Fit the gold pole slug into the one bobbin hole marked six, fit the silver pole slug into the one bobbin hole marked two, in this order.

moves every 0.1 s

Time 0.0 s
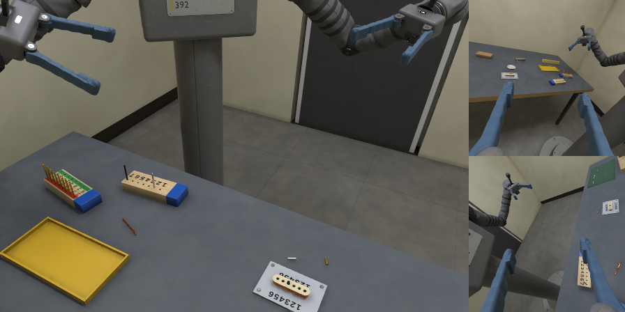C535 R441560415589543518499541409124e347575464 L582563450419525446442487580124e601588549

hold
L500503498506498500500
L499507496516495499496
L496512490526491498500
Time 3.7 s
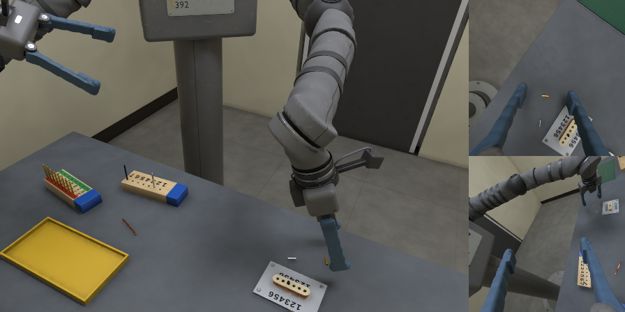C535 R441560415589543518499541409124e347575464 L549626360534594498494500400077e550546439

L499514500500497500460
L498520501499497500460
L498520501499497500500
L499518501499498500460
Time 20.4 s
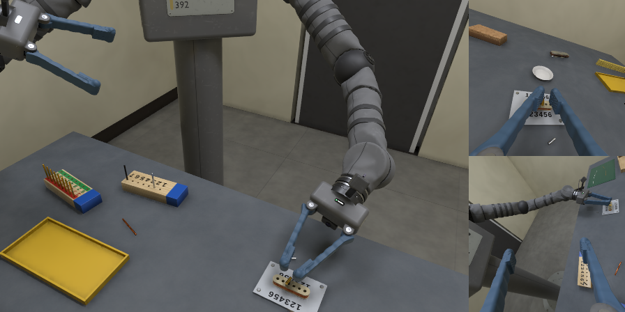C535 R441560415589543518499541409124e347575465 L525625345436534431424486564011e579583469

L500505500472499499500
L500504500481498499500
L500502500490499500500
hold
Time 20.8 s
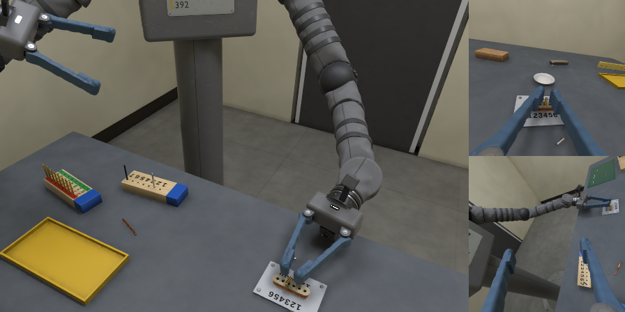C535 R441560415589543518499541409124e347575464 L526627345437520425424500564011e571593475

hold
hold
hold
L500503500500499500500
L500506500
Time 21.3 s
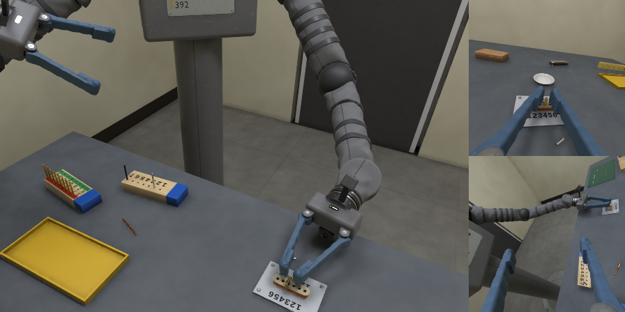C535 R441560415589543518499541409124e347575464 L525627345437519425423500564011e571594475

L500507500
L500506500500499500500
L500504500
hold
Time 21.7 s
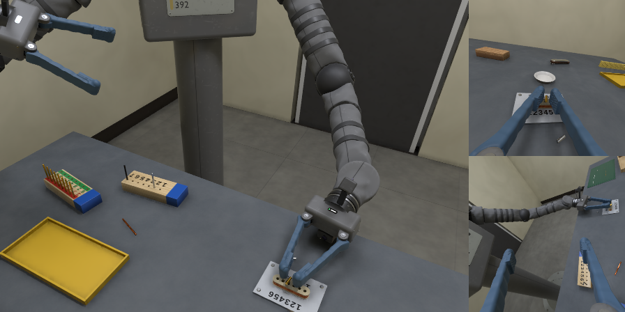C535 R441560415589543518499541409124e347575464 L526629345438519424423500564011e569594475

hold
hold
L499501500500500500489
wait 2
L500500500
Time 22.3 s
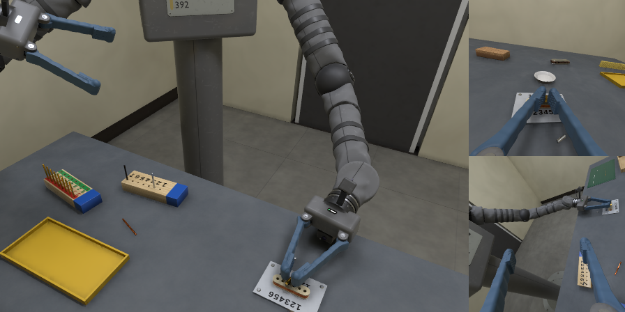C535 R441560415589543518499541409124e347575464 L525629345438519424423500563003e569594475

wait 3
L500500500
hold
hold
L500495500499500496500
L500491500498502490500
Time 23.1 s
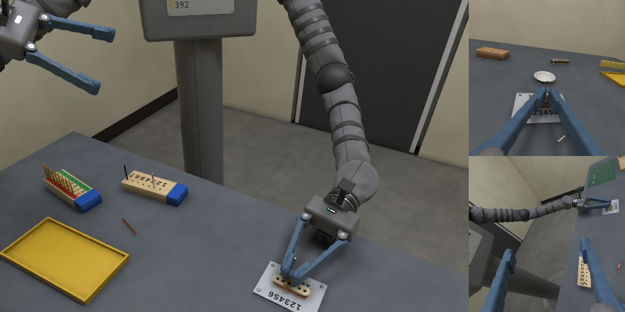C535 R441560415589543518499541409124e347575464 L525628345438520424423502563003e570594475

L500488500496504477500
L499488501494508466500
L498489502493512458500e538458485
L498492503493515454500e534451479
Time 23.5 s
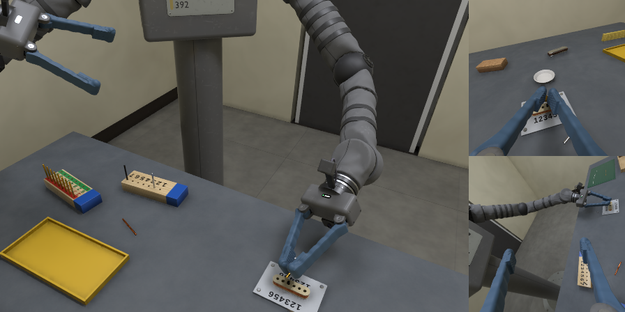C535 R441560415589543518499541409124e347575464 L525625345443538428436534569003e580586473

L498495503494517453500e525448475
L499496504495520453500
L499498504497522454500
L498500504498524455500
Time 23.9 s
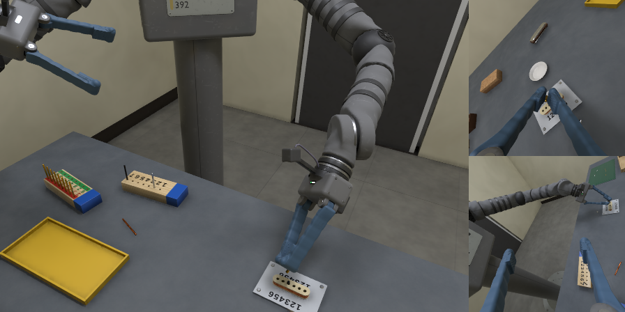C535 R441560415589543518499541409124e347575464 L524623346454562436480562575003e586570465

L497503504500527457500
L497504504501529458500
L497505505503531459500
L497505505504532461500
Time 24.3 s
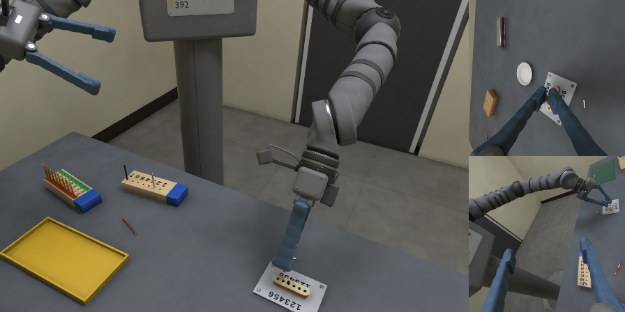C535 R441560415589543518499541409124e347575464 L522625348469581450536559573003e581555454

L497505504507534463500
L497506504509535464500
L497507504511537466500
L497509504512537468500
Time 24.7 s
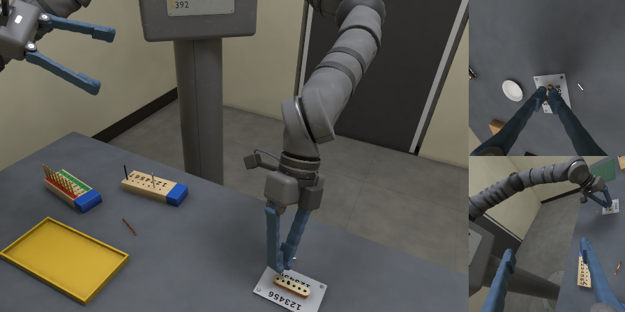C535 R441560415589543518499541409124e347575464 L521628349488594467580528552003e567545444

L499509502513535472500
L499508501512531477500
L499505501508521485500
L499502501
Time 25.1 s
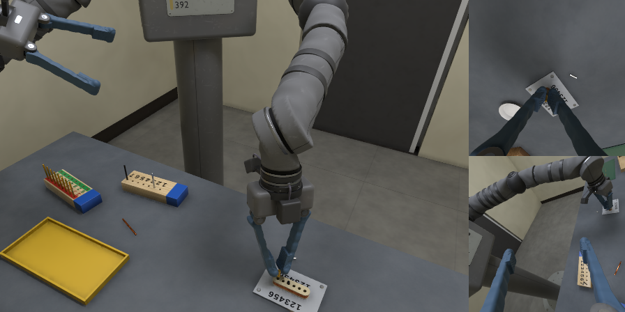C535 R441560415589543518499541409124e347575464 L521630350503598481597502525003e546543438

L500501500502504497500
hold
hold
hold
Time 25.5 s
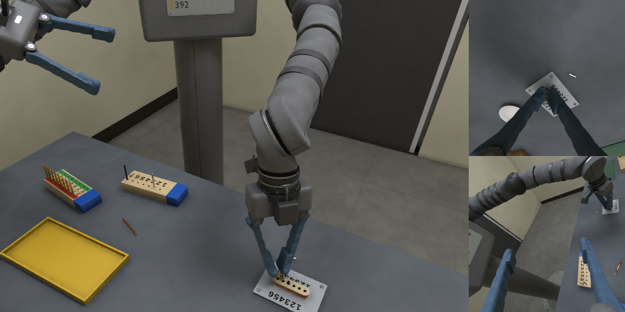C535 R441560415589543518499541409124e347575464 L521630350505598482597500523003e543543438

hold
L499502501
L499504501
L500505501
L500505500
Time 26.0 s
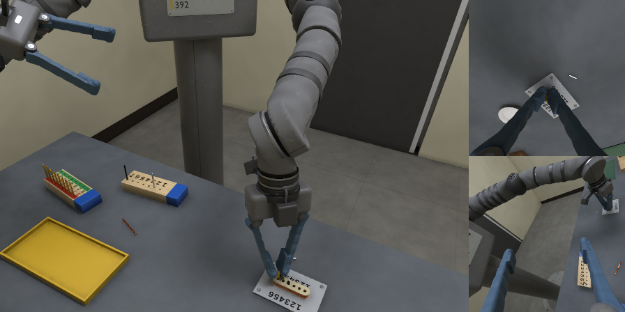C535 R441560415589543518499541409124e347575464 L521631350504598482597500523003e543544438

L500504500
L500504500
hold
hold
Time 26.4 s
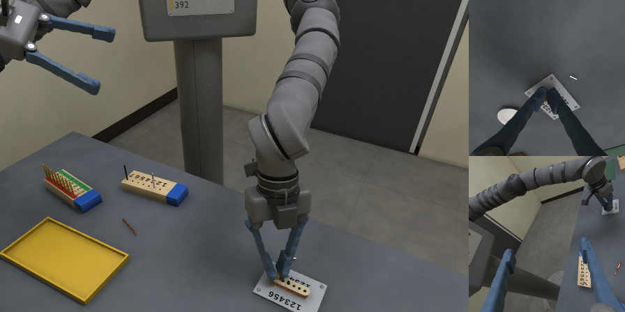C535 R441560415589543518499541409124e347575464 L521632350504598482597500523003e542545438

hold
hold
L500500500500500500510
L500500500500500500505
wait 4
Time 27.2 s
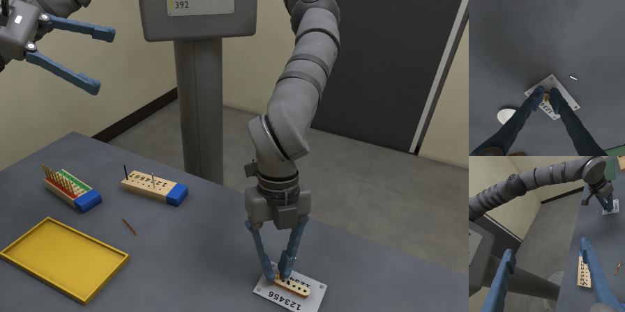C535 R441560415589543518499541409124e347575464 L521632350504598482597500523011e543545438

L500497498
L501492493
L501489491
L502491493
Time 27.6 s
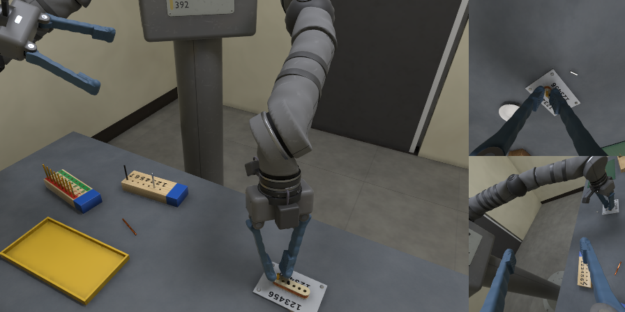C535 R441560415589543518499541409124e347575464 L521631348504598482597500523011e540545438

L501495497
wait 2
L500500500500500500489
hold
L500500500
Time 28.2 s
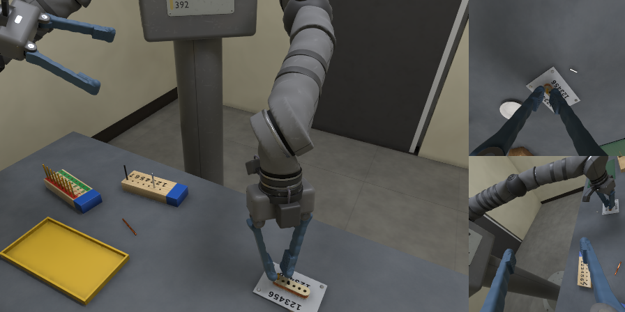C535 R441560415589543518499541409124e347575464 L522629347504598482597500523011e539544438

hold
hold
hold
L500502500
L500505500
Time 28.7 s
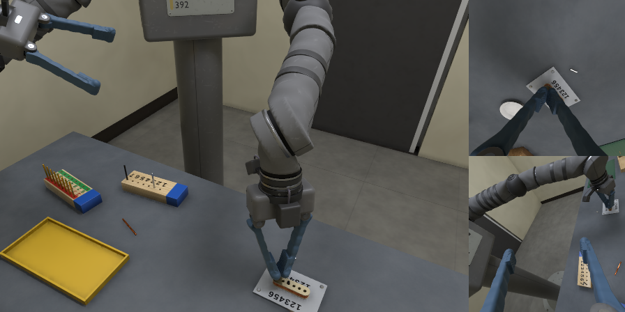C535 R441560415589543518499541409124e347575464 L522629347504598482597500523000e539544438

L500507500
L500508500
L500507500
L500507500
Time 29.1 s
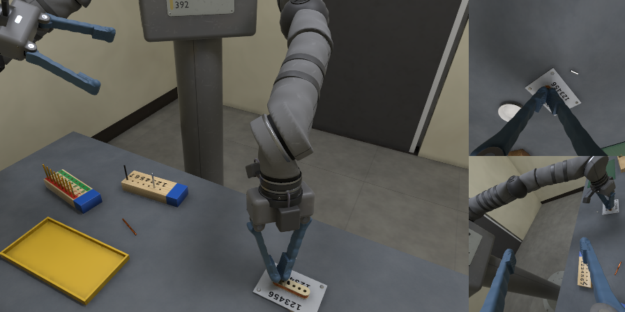C535 R441560415589543518499541409124e347575464 L522631348504598482597500523000e537546438

L500506500
hold
hold
hold
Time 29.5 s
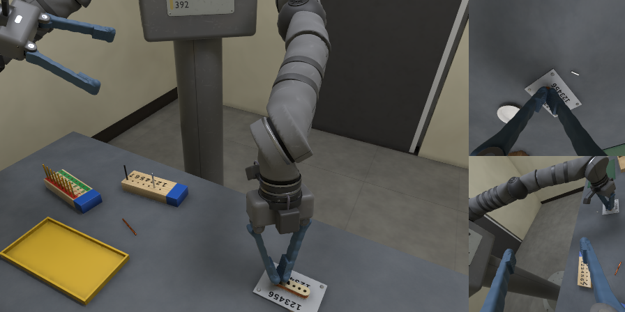C535 R441560415589543518499541409124e347575464 L522632348504598482597500523000e536547438

L500498500499495499500
L500493500497489499526
L501490501494475498500
L503488502490462498500
